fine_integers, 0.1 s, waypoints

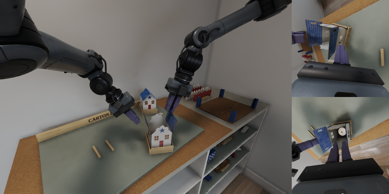R 435 -116 205, 13 30 -95, -39 -86 -33, 14. L 494 16 161, -24 -53 -82, 33 74 -58, 0. Camera 69 248 476, 77 -51 -40, -55 -83 0
43546,-11614,20463,-27508,5928,-915,1406,49444,1552,16087,-6030,-28147,8953,0

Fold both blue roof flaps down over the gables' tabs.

41355,-15811,18008,-24992,5450,-1562,1406,49351,1557,16076,-6054,-28220,8785,0
